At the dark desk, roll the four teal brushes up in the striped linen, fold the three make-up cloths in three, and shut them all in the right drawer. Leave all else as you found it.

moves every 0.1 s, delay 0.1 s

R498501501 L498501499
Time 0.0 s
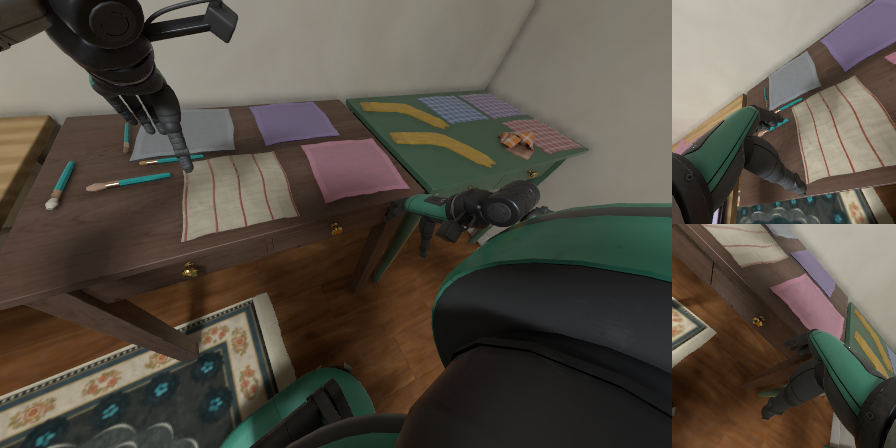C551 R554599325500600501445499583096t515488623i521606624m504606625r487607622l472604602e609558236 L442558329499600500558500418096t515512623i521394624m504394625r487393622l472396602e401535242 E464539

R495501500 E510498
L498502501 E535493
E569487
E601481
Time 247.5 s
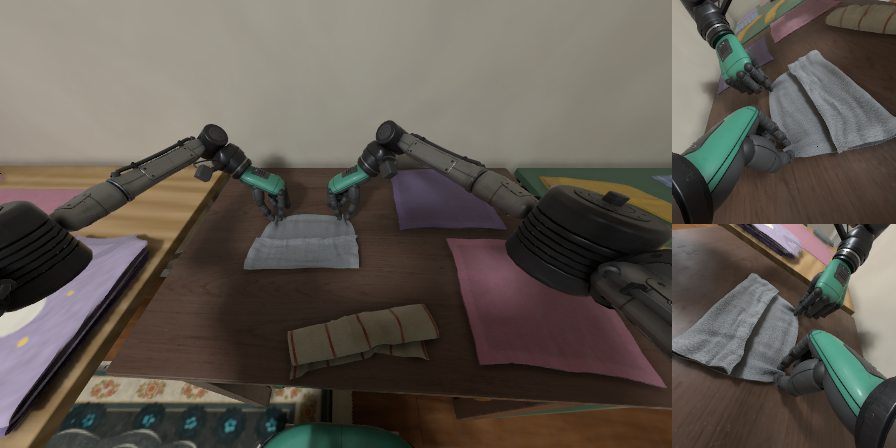C547 R498603351497599485400497505000t515535625i516554626m506543574r490540566l479539560e558548286 L457603353501599485400501496000t515465625i516445626m506457574r490460566l478461560e404550283 E503532

Rt500505499i501495499 Lt500492499i501506498
Rt501510497i502490497m500500498r500500499l500500499 Lt500493498i501506498
Rt501515495i502486495m500500497r500500497l501500497 Lt501488496i502511496m500500498r500500498l501500498
Rt501515495i502485494m500500497 Lt501483494i503515494m500500497r500500497
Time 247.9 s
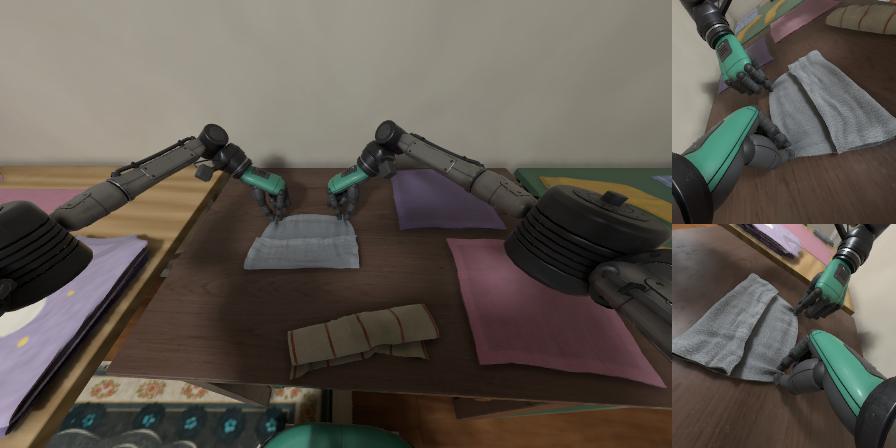C547 R498603351497599485400497505000t515536625i517553626m506543574r490540566l479539560e558548286 L457603353501599485400501496000t515464626i517448626m506457574r490460566l478461560e404550283 E503532

Rm500500497r500500497l501500497 Lm500500497l501499497
Rm500500497r500500497l500500497 Lm500500497r500500497
Rm500500497 Li500515494m500500497r500500497l501500497
Rm500500497r500500497l500500498 Lt500483495m500500497r500500497l500500498
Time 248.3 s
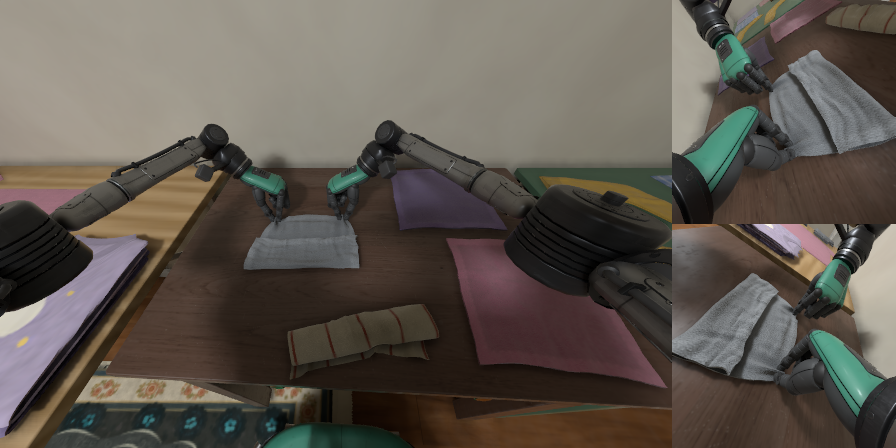C547 R498603351497599485400497505000t515536625i516553626m506543570r491540562l479539556e558548286 L457603353501599485400501496000t517464625i520448626m506456571r490460563l479460557e404550283 E503532

Rm500500497r499500497l500501498 Lm500500497r500500497l500500498
Rm500500497l500501498 L499503500i503515494m500500497r500500497l500500498
Rm500500497r500501498l500501498 Lm500500497l500499498
Rr500501498 Lm500500497r500499498l500499498
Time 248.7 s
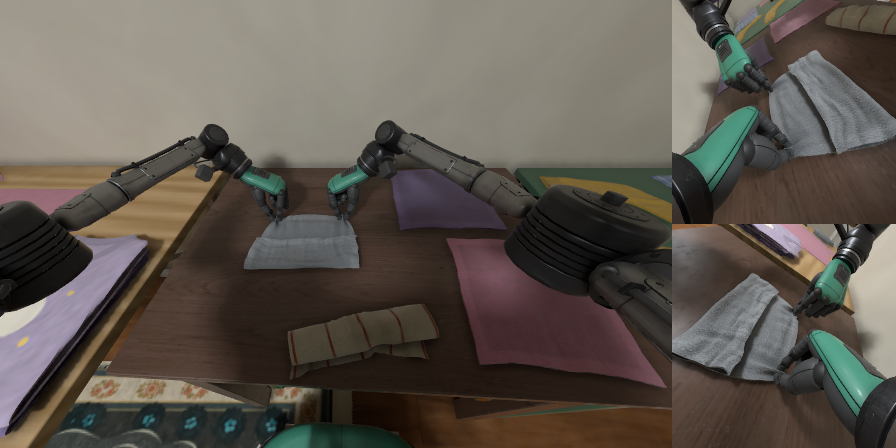C547 R498603351497599485400497505000t515537625i516553626m506543566r490540559l479540553e558548286 L457603353501599485400501496000t515463625i517448626m506456567r490460559l479460554e404550283 E503532

Rm500501498l500501499 Lm500500497r500499498l500499498
R499500499r500501499l500501499 L499501498m500499498
R500497498l500501499 L498498498r499499499l500499499
R501494498m500501499r500502499 L497495498m500499499
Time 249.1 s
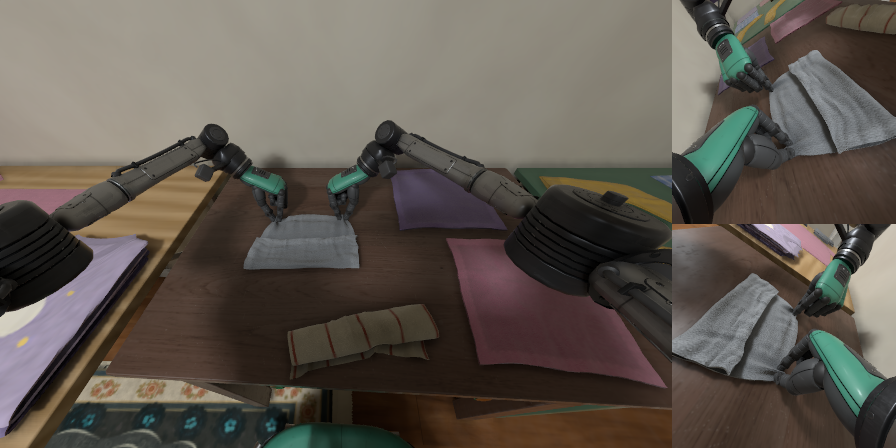C547 R498603351497599485400497505000t515537625i516553626m506544564r490541557l478541551e558548286 L457603353501599485400501496000t517463625i519447626m506456563r490459557l478459551e404550283 E503532

R502492497 L497493498r500498499
R501492497 L497492498
R501492497 L496492497
R501494498 L497494498
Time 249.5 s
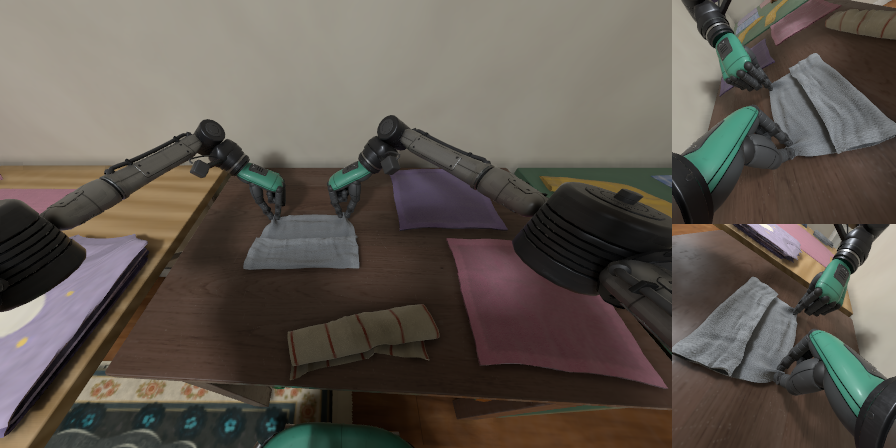C547 R499600350497599485400497505000t515537625i516553626m506545563r490543556l478541551e561547286 L456600352501599485400501496000t517463625i519447626m506455563r490457556l478458551e403549282 E503532

hold
L499501499
hold
hold
R499497497501500499500 L498499497501501500500
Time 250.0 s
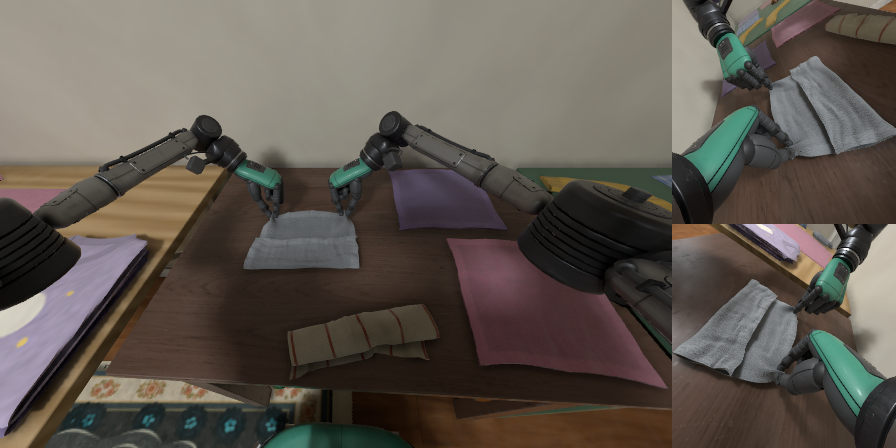C547 R499598350497599485400497505000t515537625i516553626m506545563r490543556l478541551e562547286 L456598352501599485400501496000t517463625i519447626m506455563r490457556l478458551e402548282 E503532

R500494495503500499500 L498495494503501500500
R501491493505500499500 L498491492505502500500
R502489490506500498500 L497490490506502500500
R501488489506500498500 L497490489506503501500
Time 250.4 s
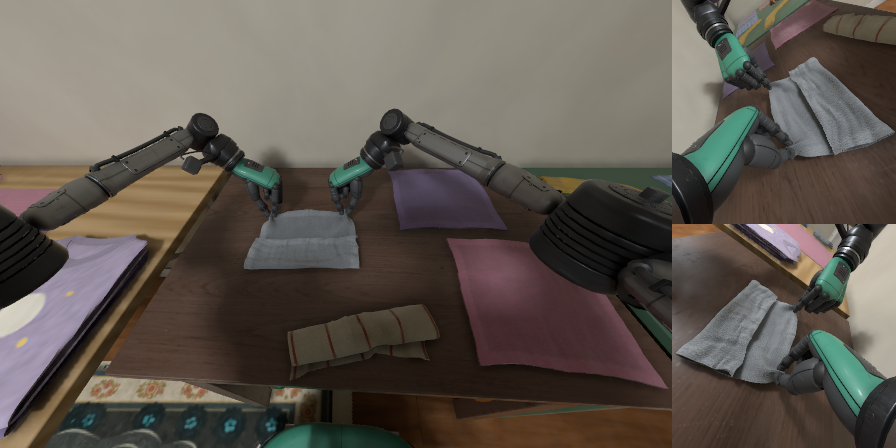C547 R500596349497599488400498505000t515537625i516553626m506545563r490543556l478541551e566546285 L455596351501599488400501498000t517463625i519447626m506455563r490457556l478458551e399548280 E503532

R501489488506500498500 L497490488507503501500
R500491488507500498500 L497491488508502500500
R500492488508500499500 L497492488508501499500
R499493488508500499500e527497489 L497493488508500499500
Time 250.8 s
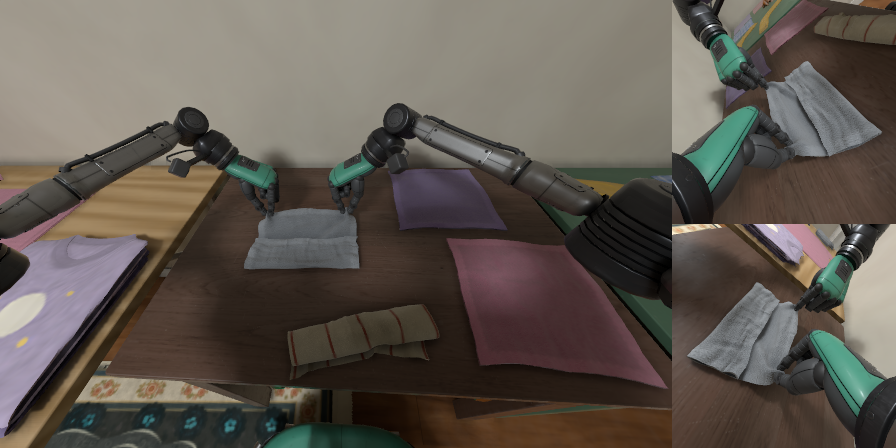C547 R501591345500600498400500505000t515537625i516553626m506545563r490543556l478541551e574545283 L455592347500600498400500501000t517462625i519446626m506455563r490457556l478458551e392546275 E503532

R499494488508500499500e526496489 L497494488508500500500
R498495488508500499500 L497496487508500500500
R498497488508500499500 L497497487507500499500e494494495
R498499488507500499500 L497498488508500499500
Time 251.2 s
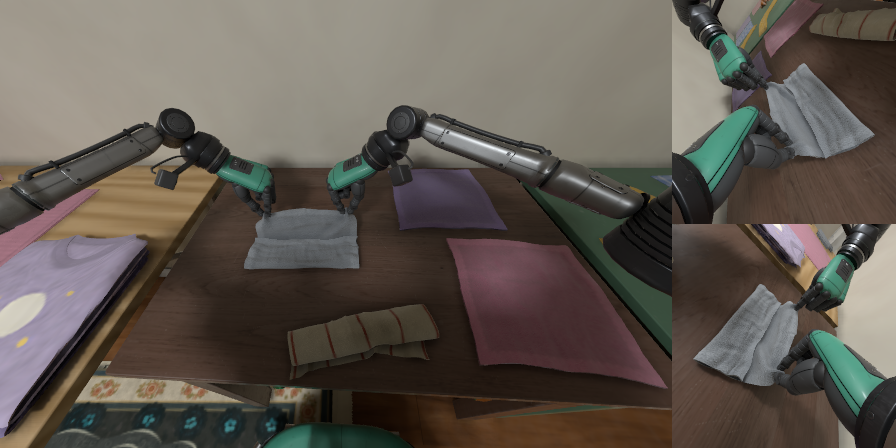C547 R500588341500600510400500505000t515537625i516553626m506545563r490543556l478541551e581542280 L455589343500600509400500501000t516462625i519446627m506455563r490457556l478458551e385545268 E503532

R499500488507500499500 L497499489508500499500
R499500488508500499500 L497501489508500499500
R499500489508500499500 L497501489508500499500
R499500489508500499500 L497501489508500500500
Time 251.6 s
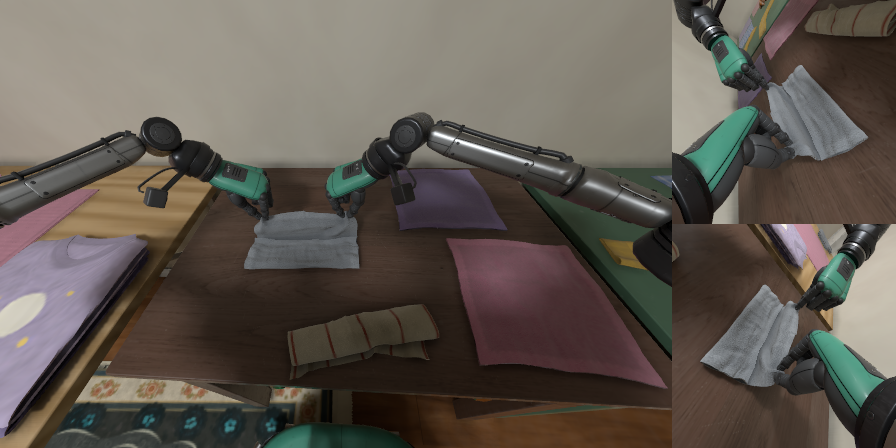C547 R500588337501598521400500505000t515537625i516553626m506545563r490543556l478541551e587542277 L455588339501598520400501501000t516462625i519446627m506455563r490457556l478458551e380544262 E503532

R498501489508500499500 L497501489508500500500
R498502489508500499500 L497501489508500499500
R498502489507500499500 L497502489508500499500
R499503489507500499500 L497503489508500499500
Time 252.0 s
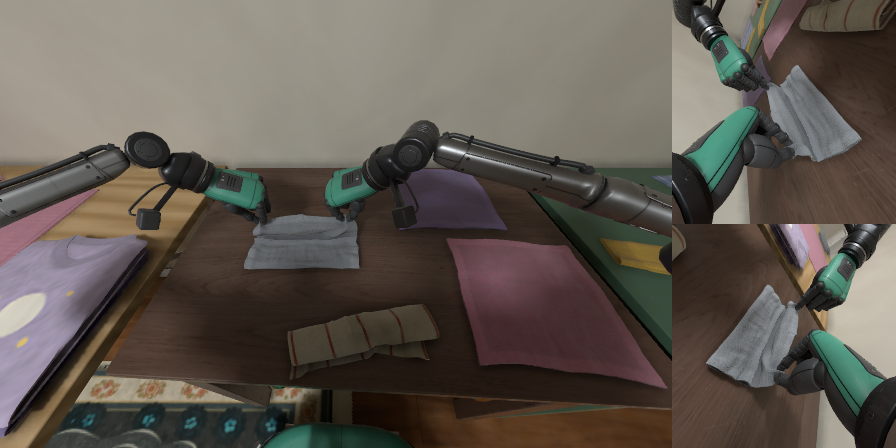C547 R500587333501595532400500505000t515537625i516553626m506545563r490543556l478541551e591542275 L455588335501595531400501501000t516462625i519446627m506455563r490457556l478458551e375543255 E503532

R499503489508500499500 L497504489507500500500
R499504488508500499500 L496504489507500500500
R498505488508500499500 L496504489508500499500
R498506488507500499500 L496506489508500499500
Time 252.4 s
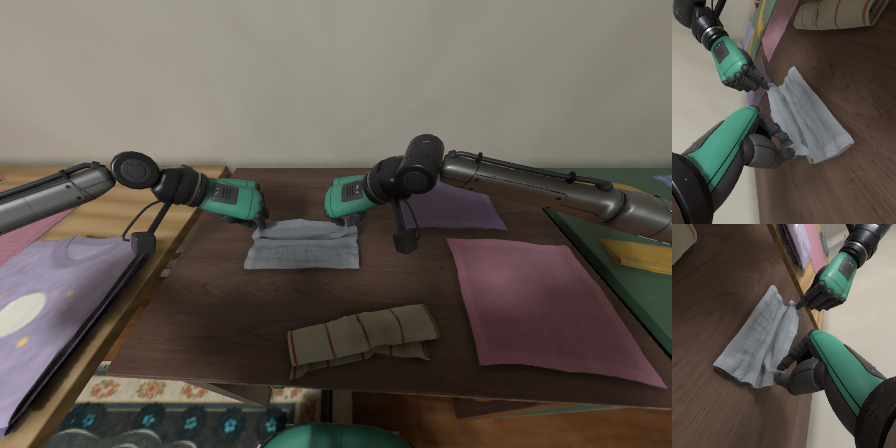C547 R500587329502591542400500505000t515537625i516553626m506545563r490543556l478541551e594542272 L454588331501591541400501501000t516462625i519446627m506455563r490457556l478458551e372542248 E503532

R498506489508500499500 L496507489508500499500
R498506489508500499500e517501485 L496507489508500500500
R498507489508500499500 L496507489508501500500
R498507490507500499500 L496507490507501500500
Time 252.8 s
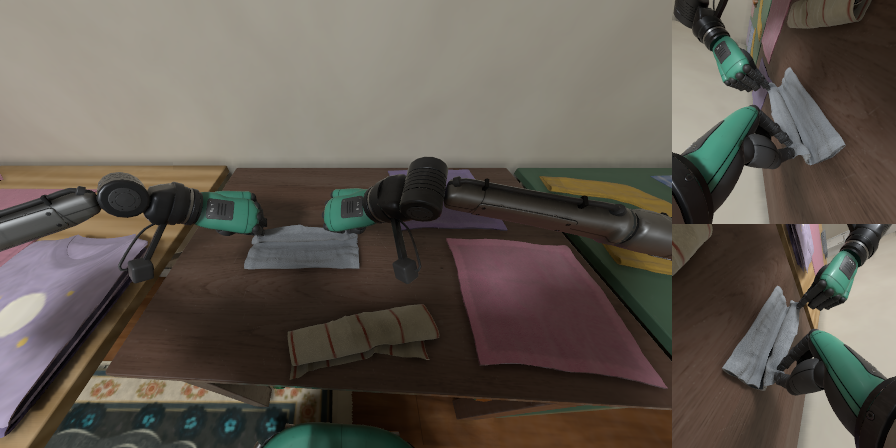C547 R500589326502586552400499505000t515537625i516553626m506545563r490543556l478541551e597544270 L454589327502586552400502501000t516462625i519446627m506455563r490457556l478458551e369540242 E503532

R498507491506500499500 L496506492506500499500
R498505493504499499500 L496506494504500499500
R498504495503499499500 L496505495503501500500
R498503497502500499500 L496504497502501500500
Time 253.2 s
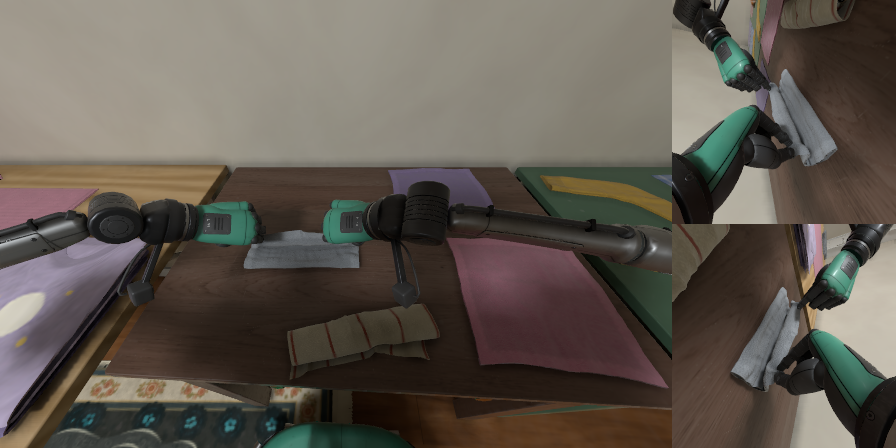C547 R500590322502581559400499505000t515537625i516553626m506545563r490543556l478541551e598546268 L454591324503581559400502501000t516462625i519446627m506455563r490457556l478458551e368539237 E503532

hold
hold
hold
R499503497501500499500 L496503497501500500500
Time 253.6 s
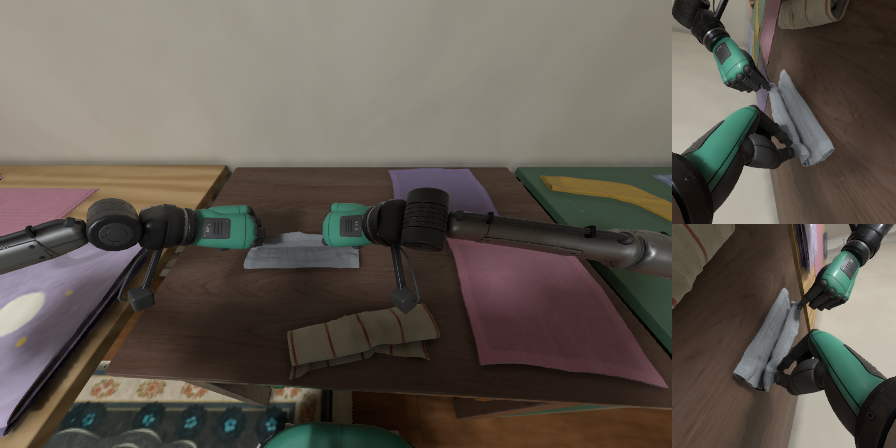C547 R500591322503580560400500505000t515537625i516553626m506545563r490543556l478541551e599546268 L454591324503580560400502502000t516462625i519446627m506455563r490457556l478458551e368538236 E503532

R499505494502500499500 L496504495
R498506492502500499500 L496505493502500500500
R498505492502500500500 L496505493502501500500
R499504495
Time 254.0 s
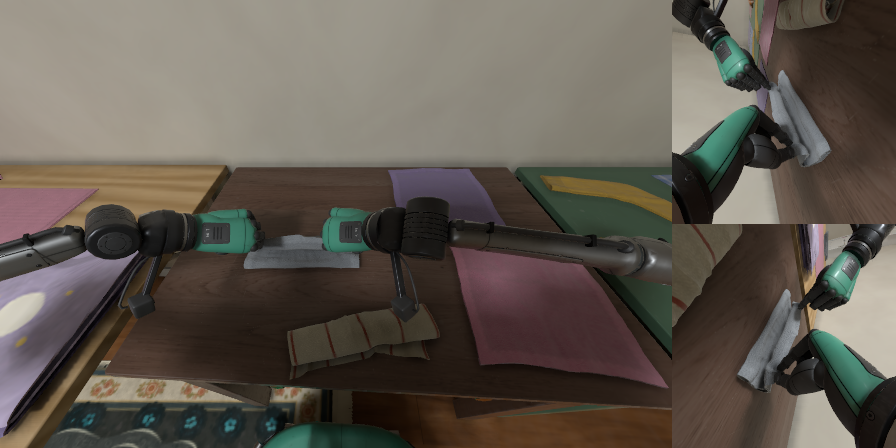C547 R499592320503578562400500505000t515537625i516553626m506545563r490543556l478541551e599548267 L454592322502578562400502501000t516462625i519446627m506455563r490457556l478458551e367538235 E503532

L496503498
hold
hold
R498502498t501512496i502487496m500500501r499500501l500500501 L496502498t500487495i500515494m500500501r499500501
R498503497t500501498i500500499m500499505r500499502l501499503 L496503497t499499498i498503498m500501505r500502503l501502502
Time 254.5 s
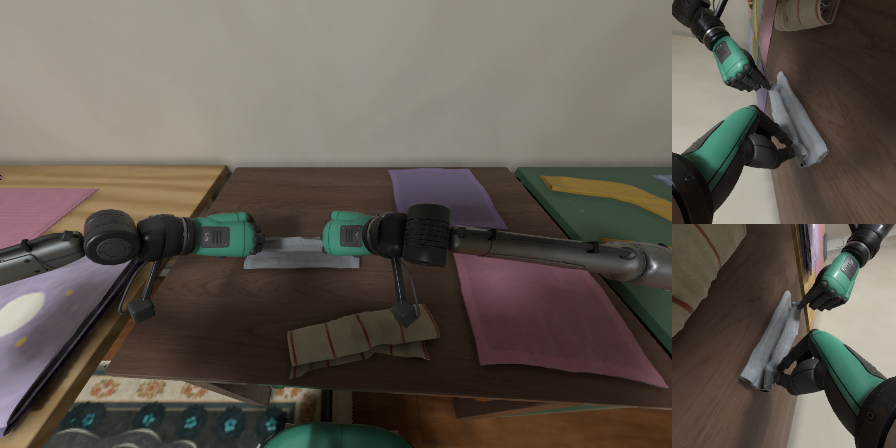C547 R500592319503578563400499505000t515537625i516553626m506545563r490543556l478541551e599548266 L454593321503578563400502502000t516462625i519446627m506455563r490457556l478458551e367538234 E503532

R498504496499500499500t500490500i499513500m500501507r500498505l501498507 L496503496499500500500t499511499i497488499m500502508r500502506l501502506
R499503496t500486500i498519500m500499509r500498508l500499505 L496503495t499515499i496483499m500500506l501502508
R498503496t500486500i499518499r500499507l500499503 L497503495t500516500i497482499m500500506l500501506
R498503496499500500500t500492500i500509499m500499504l500500502 L497503496499501500500t500508500i498491500m500500502r500500502
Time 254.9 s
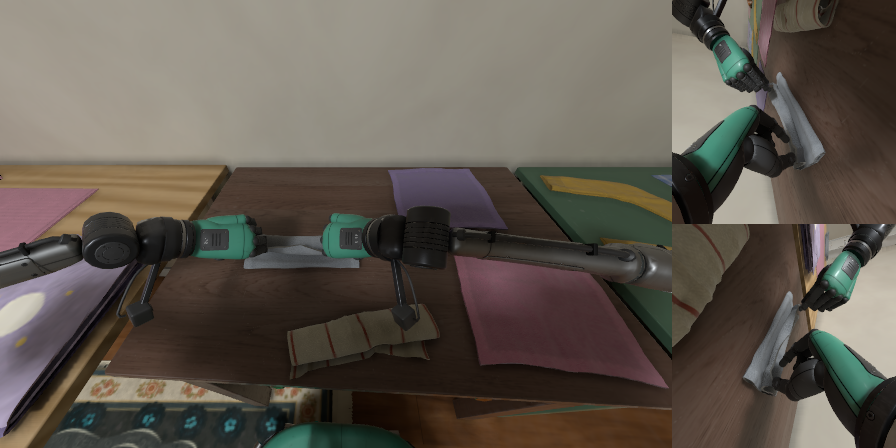C547 R500593318503578562400500505014t515527625i515567626m507545571r490540563l478540557e599549266 L453593320502578562400502501013t515473624i516434626m506456570r490459562l479461558e367537233 E503532

Rt500497500i500502500r500500502 Lm500500502r500500502
R498501498i500499500m500500501l500500502 Lm500500502r500500502
L497501499i500501500r500500502
Rt500501500l501500501 Lr500500502
hold
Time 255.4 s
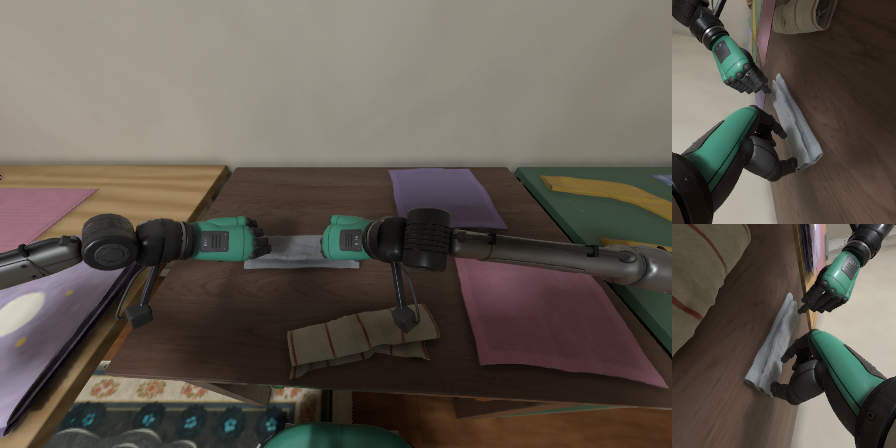C547 R500593318503579562400500505021t515522625i515572625m507544574r490540566l478539559e599549266 L453594320502579562400501501021t515478624i515428626m506457574r490459565l479461559e367537233 E503532

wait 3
R498502499
R497503499
hold
hold
R499501499
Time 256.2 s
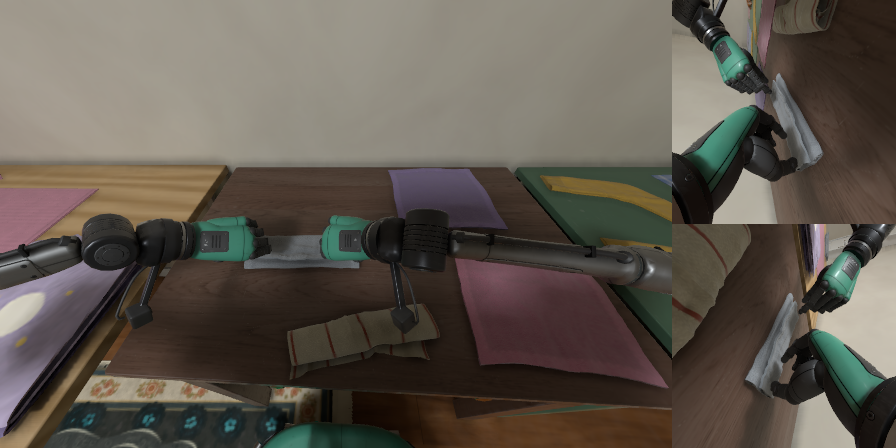C547 R499594318503579562400500505020t515522625i515572625m507544574r490540566l479540559e599549266 L453594320502579562400501501021t515478624i515428626m506457574r490459566l479461559e367537233 E503532

hold
R498501498499500500500t500494500i500505500 L497501498499501499500t500505500i500495500
R497501496498500500500t500489500i500511500 L498501496498501500500t500511500i500489500
R496501494496500500500 L498501494496500500500t500510500i500490500
R496501492495499500500 L499501492494500500500
R496501492494500500500 L499501492493501500500
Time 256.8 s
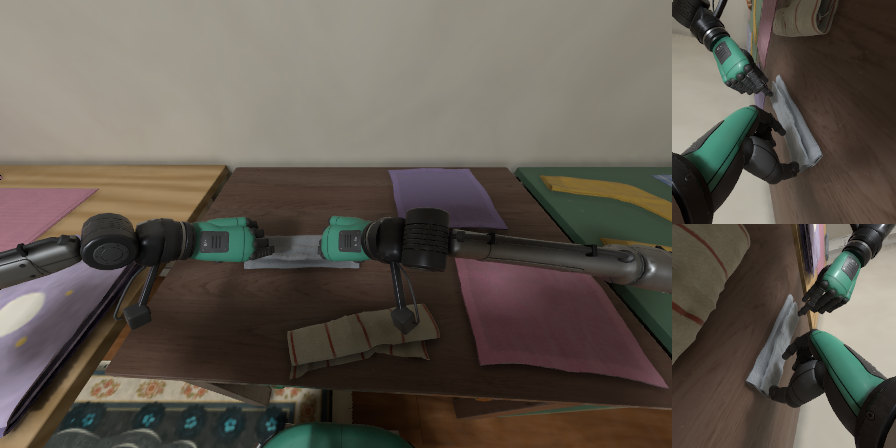C547 R499593316503580560400500505033t515514625i515581625m507544574r490540566l479540559e599549267 L454594318502580560400502501034t515486624i515419626m506456574r490459566l479461559e367537233 E503532

R496501492493500500500 L500501492493501500500
R496500494493500500500 L500501493493501500500
R497500495493500500500 L499501494492500500500
R497500496492500501500 L498500496492500500500
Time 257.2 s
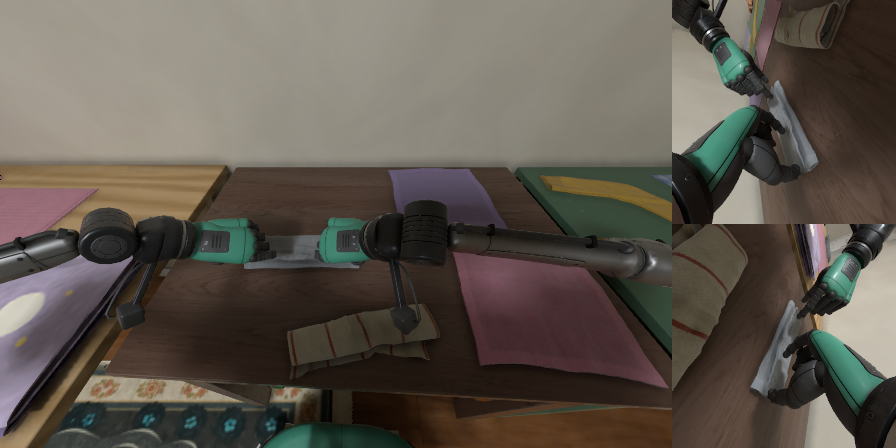C547 R498594313503585552400500505036t515512625i515582625m507544574r490540566l479540559e599548267 L455594315502585552400501502037t515489624i515418626m506456574r490459566l479461559e367537234 E503532

R498500497492500501500 L498500497492500500500
R498499497492500500500 L498499497493501500500
R498498497493500500500 L498499497493501500500
R498497498493500500500e510490492 L498498498492501500500
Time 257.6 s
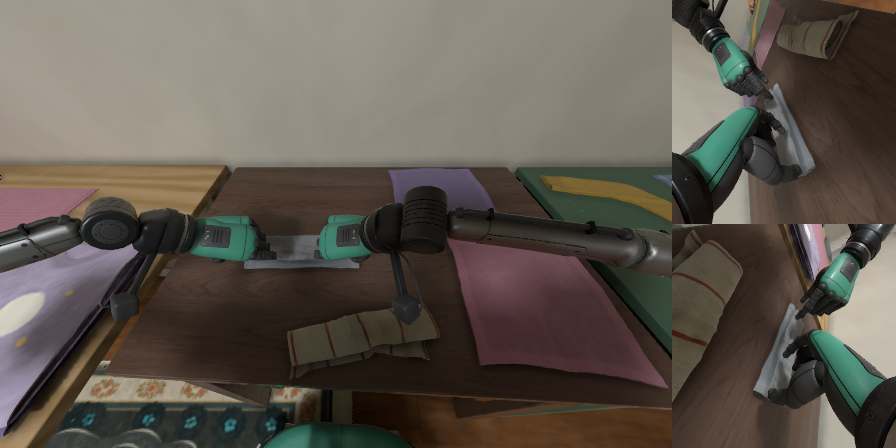C547 R498593312502590543400500505036t515512625i515582625m507544574r490540566l479540559e598546268 L455593314502590543400501501037t515489624i515418626m506456574r490459566l479461559e368538236 E503532

R498498498492500501500 L498498498492500500500
R498497499493500501500 L497497499493500500500
R498498498494500500500 L497498499494500500500
R498497499495500500500 L498498499495500500500
